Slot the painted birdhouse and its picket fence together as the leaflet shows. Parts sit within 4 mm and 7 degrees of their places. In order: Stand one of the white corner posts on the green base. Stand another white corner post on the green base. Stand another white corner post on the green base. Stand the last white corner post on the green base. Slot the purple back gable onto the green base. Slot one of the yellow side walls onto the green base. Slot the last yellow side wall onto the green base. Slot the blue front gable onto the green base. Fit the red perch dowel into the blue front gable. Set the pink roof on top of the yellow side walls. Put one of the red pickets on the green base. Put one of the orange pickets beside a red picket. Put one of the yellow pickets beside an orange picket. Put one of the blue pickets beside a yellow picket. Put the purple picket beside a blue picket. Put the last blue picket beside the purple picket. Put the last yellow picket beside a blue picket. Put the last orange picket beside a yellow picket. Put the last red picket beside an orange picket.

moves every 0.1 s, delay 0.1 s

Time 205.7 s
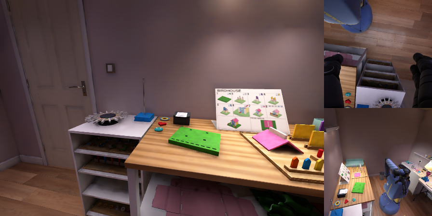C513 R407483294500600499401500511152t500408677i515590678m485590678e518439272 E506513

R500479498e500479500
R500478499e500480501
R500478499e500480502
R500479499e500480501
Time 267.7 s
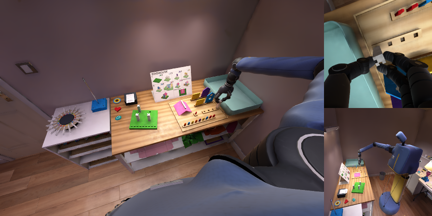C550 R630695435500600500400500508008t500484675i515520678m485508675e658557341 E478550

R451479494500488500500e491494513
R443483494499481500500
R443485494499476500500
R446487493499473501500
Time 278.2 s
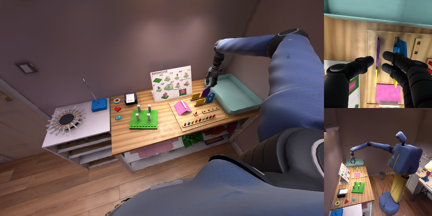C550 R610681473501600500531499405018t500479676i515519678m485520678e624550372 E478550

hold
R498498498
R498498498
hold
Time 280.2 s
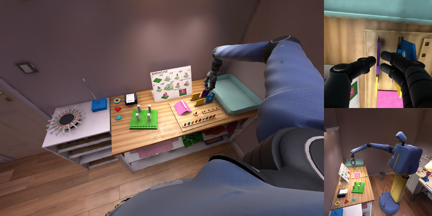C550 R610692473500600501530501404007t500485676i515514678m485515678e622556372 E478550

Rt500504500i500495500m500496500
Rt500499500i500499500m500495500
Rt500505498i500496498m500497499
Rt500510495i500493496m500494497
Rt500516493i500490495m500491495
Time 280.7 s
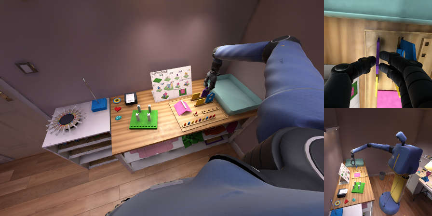C550 R610692473500600501530501404004t500485677i515511678m485511678e622556372 E478550

hold
Ri500490496
hold
Ri500489496m500490496
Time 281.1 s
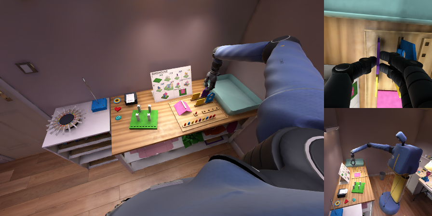C550 R610692473500600501530501404001t500488676i515511677m485512677e622556372 E478550

hold
hold
hold
R500497498
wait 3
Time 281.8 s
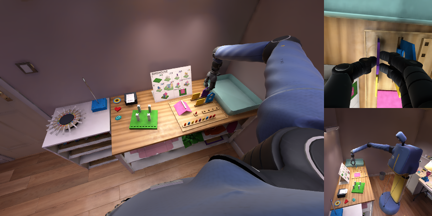C550 R610692473500600501530501404001t500488676i515511678m485512677e622556372 E478550

R500485499
R499472499
R498459498
R494452495
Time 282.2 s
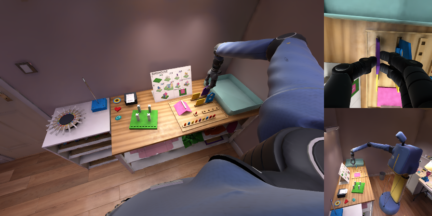C550 R610685473500600501530501404001t500488676i515511678m485512677e624553371 E478550

R483447492499501499500
R469448488499503499500e499477500
R454460484498504500500e494481503
R443474480498504500500
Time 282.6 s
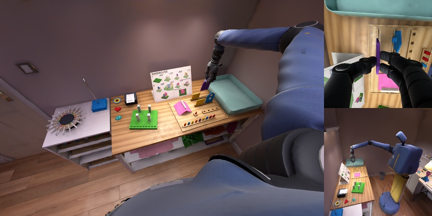C550 R600664470501600501527501404001t500488676i515511678m485512677e629544368 E478550

R438488478498504500500
R436494479498504500500
R436499477498504500500
R435498477499504500500e478501514
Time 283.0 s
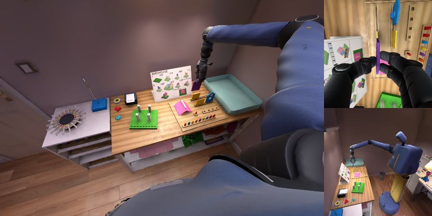C550 R574659461501600499521499402001t500488676i515511678m485512677e626539370 E478550

R436498477499504500500e475499515
R436497478499504501500e472499516
R436498478499504501500e470497516
R437497478499504500500e465491517
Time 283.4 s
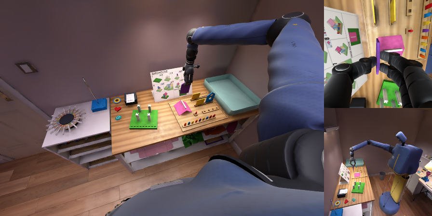C550 R547659452501600499515498401001t500488676i515511678m485512677e617538376 E478550

R438497478499503500500e463493517
R438497477499503501500e464501516
R438498477499504501500e464505515
R437498477499504501500e461505515
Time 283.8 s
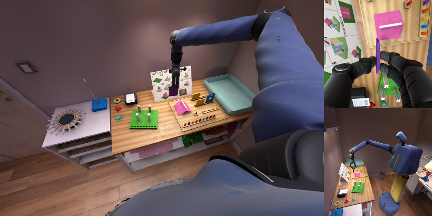C550 R520658443501600497509497400001t500488676i515511678m485512677e603535382 E478550

R437497478499504500500e457498514
R437497478499504500500e451489513
R437497478499504500500e450495512
R437496478500503501500e453502510
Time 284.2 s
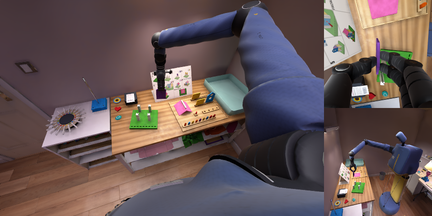C550 R492658434501600496503496400001t500488676i515511678m485512677e583533388 E478550

R438499477500503501500e452507509
R440498479499503501500e453507507
R448501482e457508505
R460505485500501500500
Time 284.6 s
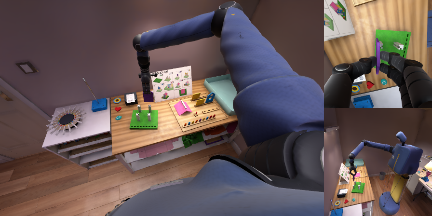C550 R466658425501600495499495400001t500488676i515511678m485512677e563533392 E478550

R478509491
R492511496
R500507499
hold
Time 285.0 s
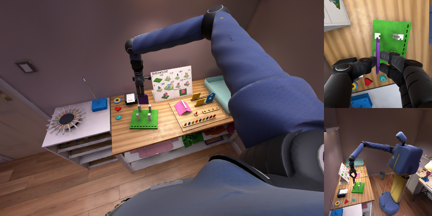C550 R458662422501600495498495400001t500488676i515511678m485512677e554536393 E478550

hold
hold
R498503497
R499508496501501500500
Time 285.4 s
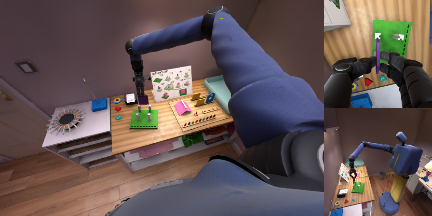C550 R458663422501600495498495400001t500488676i515511678m485512677e554537393 E478550

R500506496
R500502498
R499500499
R499501498
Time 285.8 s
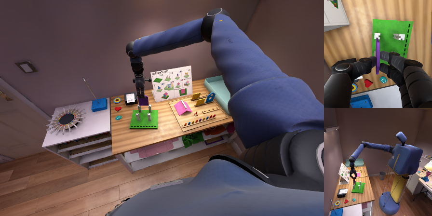C550 R458666422501600496497496400001t500488676i515511678m485512677e554539394 E478550

R499501498
R499501498
hold
R500499499
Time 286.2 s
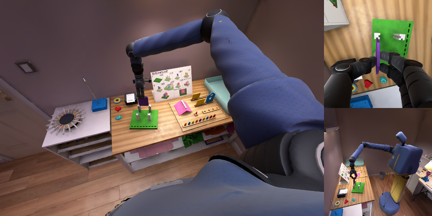C550 R458667422501600496497496400001t500488676i515511678m485512677e554539394 E478550

hold
hold
R499509498
R499521498
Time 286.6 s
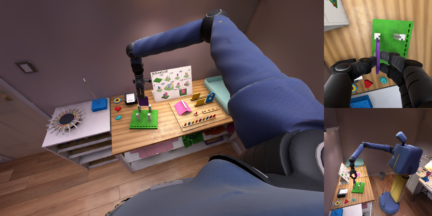C550 R458667422500600496497496400001t500488676i515511678m485512677e554540394 E478550

R500528499
R500529499e494519501
R500528499e494519501
R500526499e494518500
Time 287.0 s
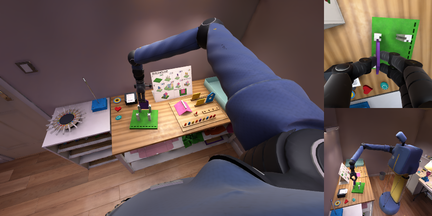C550 R458680421501600495497495400001t500488676i515511678m485512677e551547394 E478550

R500520498e495514500
R499513498t500510496i500491496m500493497
R499505499t500503499i500497499m500497499
Rt500499500i500501500m500501500
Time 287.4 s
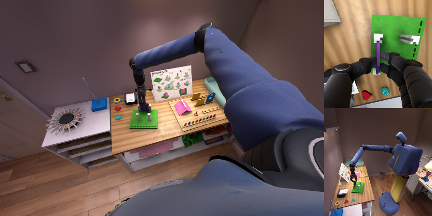C550 R458687422501600496497496400001t500488676i515511678m485512677e550551394 E478550

Rt500498500i500502500m500502500
Rt500497500i500503500m500503500
Rt500496500i500504500m500504500
Rt500494500i500507500m500506500
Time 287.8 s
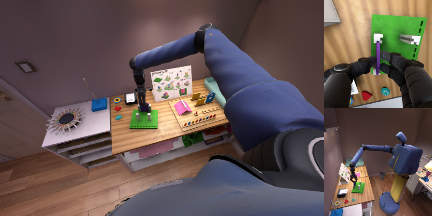C550 R458688422501600496497496400006t500485676i515513678m485514678e550551394 E478550

Rm500504500
Ri500504500
hold
Rm500501500
hold
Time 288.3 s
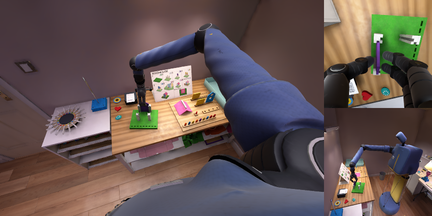C550 R458688422500600496497496400017t500480676i515520678m485519678e550551394 E478550

hold
R500486499
R501473499
R508466501
R519471503
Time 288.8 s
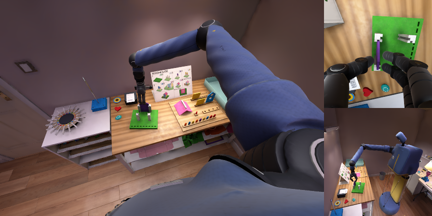C550 R458680422500600496497496400018t500480676i515520678m485520678e551548394 E478550

R536483512500498500500
R553497517500496500500e541493497
R561505520500495500500e542496495
R561506520500495500500
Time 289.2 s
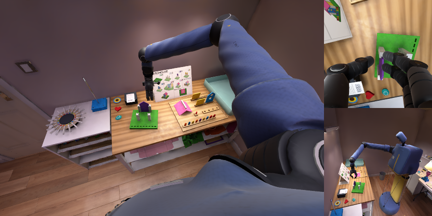C550 R477676428500600496501496400018t500480676i515520678m485520678e565544393 E478550

R561508519501495500500
R561505520501495500500
R561507519501494500500e536502491
R560507520501494500500e532499491
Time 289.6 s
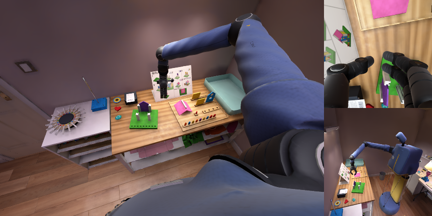C550 R503679437500600497509497400018t500480676i515520678m485520678e584542389 E478550

R561507520501495499500
R560507519501495500500
R561506520501495500500
R562506520502495500500e527503489
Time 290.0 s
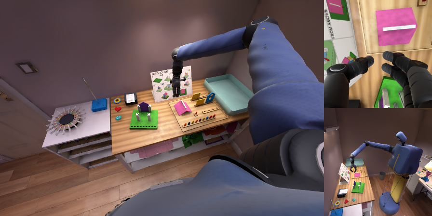C550 R530684446500600498517498402018t500480676i515520678m485520678e599543385 E478550

R560506520502495500500e526511488
R560506520501495500500e526517489
R561507519501495499500e521515491
R560505520502495499500e515506493
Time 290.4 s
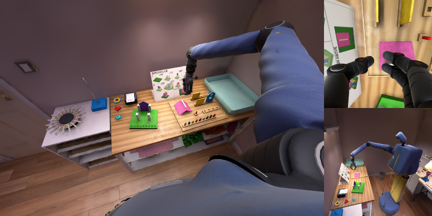C550 R556687456499600499525499403018t500480676i515520678m485520678e612547379 E478550

R557508518501495500500e512513494
R551506517501497500500e510518495
R535510511e503518497
R520513505
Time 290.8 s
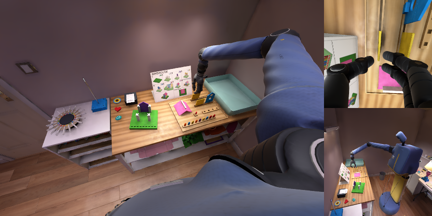C550 R580692464499600500530500405018t500480676i515520678m485520678e619551375 E478550

R507508501501499499500
hold
R499498498
hold
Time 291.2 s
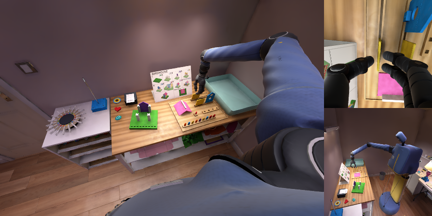C550 R583694465500600500531500405018t500480676i515520678m485520678e619554374 E478550

R500500499
R500507498500501500500
R500515497
R501518497500501500500
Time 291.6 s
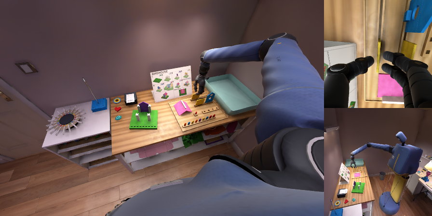C550 R583697465500600500531500405018t500480676i515520678m485520678e619554375 E478550

R500516498
R500508498
R499501499
R499497499
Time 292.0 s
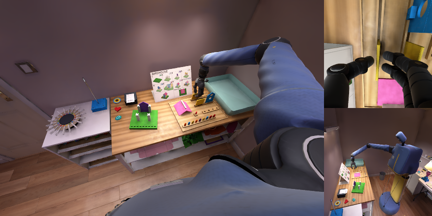C550 R584703464500600500530500405018t500480676i515520678m485520678e617559375 E478550

Rt500503500i500496500m500497500
Rt500504500i500495500m500496500
Rt500504500m500496500
Rt500504500i500495500m500496500
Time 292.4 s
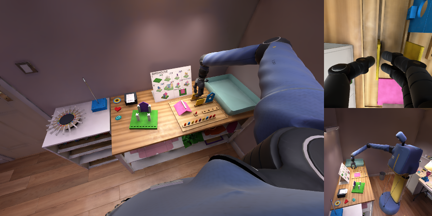C550 R584703464500600500530500405012t500482676i515516678m485517678e617559375 E478550

Rt500504500i500495500m500496500
Rt500504500i500495500m500496500
Rt500504500i500495500m500496500
Rt500499500i500499500m500495500
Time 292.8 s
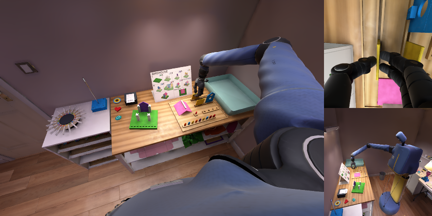C550 R584703464500600500530500405004t500486677i515512678m485513678e617559375 E478550

Rt500503499i500497499m500498499
Rt500508496i500493496m500495497
Rt500515493i500490495m500492496
Rt500515493i500489495m500491496
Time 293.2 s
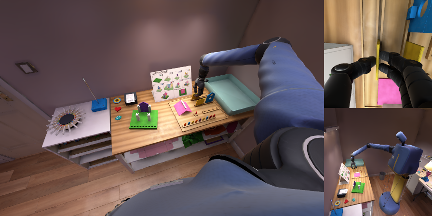C550 R584703464500600500530500405002t500487676i515511678m485511677e617559375 E478550

hold
Rt500513494
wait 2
R500485499
R498472498
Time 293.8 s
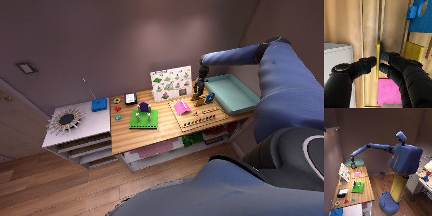C550 R584703464500600500530500405001t500488676i515510678m485511677e617559375 E478550

R490464494500499500500
R480464488500497500500
R463469481499491499500
R449475475499485499500e489484507
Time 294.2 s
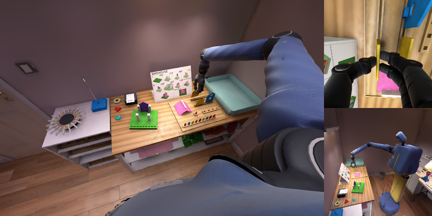C550 R579690462500600501532501405001t500488676i515510678m485511677e621552373 E478550

R442479472499482499500e485484509
R441481471499480500500e484488509
R441482470499479500500e479489511
R442483470499479500500
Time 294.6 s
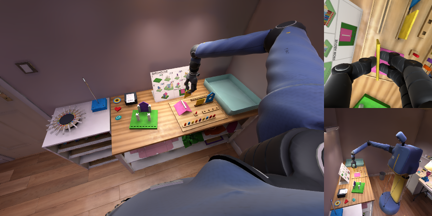C550 R556681451501600500555500416001t500488676i515510678m485511677e618544375 E478550

R441484470499479500500
R441485471499479500500
R440487471499479499500e466492515
R440489471499479499500e463490515
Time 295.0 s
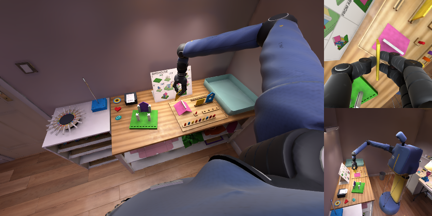C550 R531674439501600500578499438001t500488676i515510678m485511677e608539380 E478550

R440490471499480500500e462492514
R440491470499480500500e458495514
R440493470499479500500e457496513
R441495471499480500500e455497512
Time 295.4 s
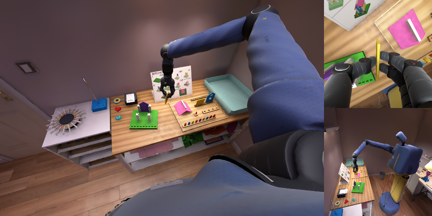C550 R505671427502600500594498465001t500488676i515510678m485511677e592535387 E478550

R441496471500481500500
R442496471500483500500
R451499475500488500500
R463503481500493500500
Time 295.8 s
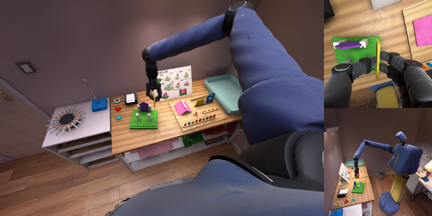C550 R480669415503600500600497493001t500488676i515510678m485511677e571533391 E478550

R479508488
R493511495
R499508499
hold
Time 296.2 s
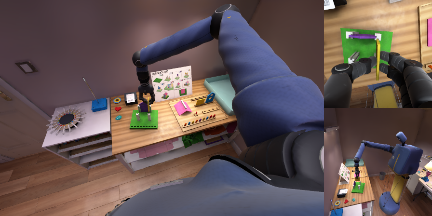C550 R470673410503600501600497500001t500488676i515510678m485511677e562536393 E478550

hold
hold
R499501498500501499500e494499500
R500504497500503498500e492503501
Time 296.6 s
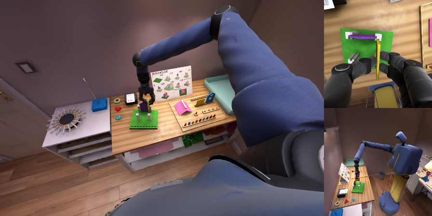C550 R469674410503600500600497499001t500488676i515510678m485511677e562537393 E478550

R500503498e494505501
R500502499
hold
R500500498
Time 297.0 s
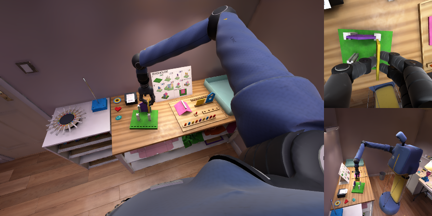C550 R470676410505600500600495497001t500488676i515510678m485511677e560537393 E478550

R499501498
R499502498
R499501499
hold
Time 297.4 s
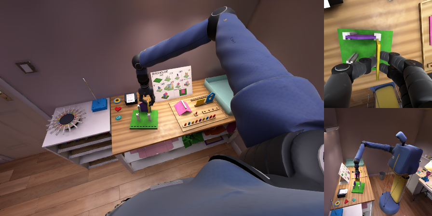C550 R469677410504600500600496497001t500488676i515510678m485511677e559538393 E478550

hold
hold
R500509498
R500521498
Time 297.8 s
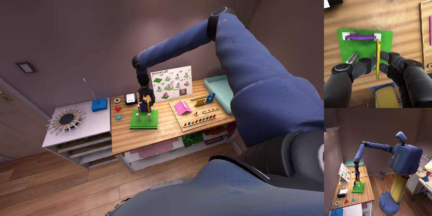C550 R469677410504600500600496497001t500488676i515510678m485511677e559538393 E478550

R499528499
R499528500
R500529498
R500527498
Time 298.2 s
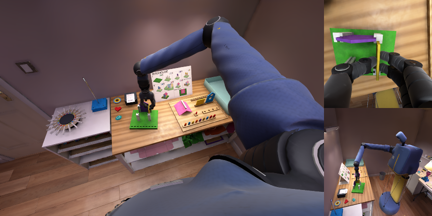C550 R470690410505600500600495497001t500488676i515510678m485511677e557545394 E478550

R500520499
R499512499t500509496i500492497m500493497
R499506498t500503499i500497499m500497499
Rt500499500i500501500m500501500
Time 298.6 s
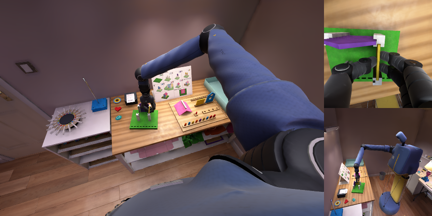C550 R470699410505600500600495497001t500488676i515511678m485512677e555552394 E478550

Rt500498500i500502500m500502500
Rt500497500i500503500m500503500
Rt500496500i500504500m500504500
Rt500494500i500506500m500505500
Rt500496500
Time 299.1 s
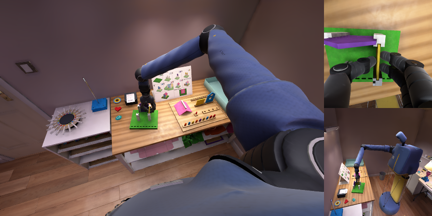C550 R470699410504600500600496497008t500484676i515514678m485515678e555552394 E478550

Rt500497500i500504500m500503500
hold
hold
hold
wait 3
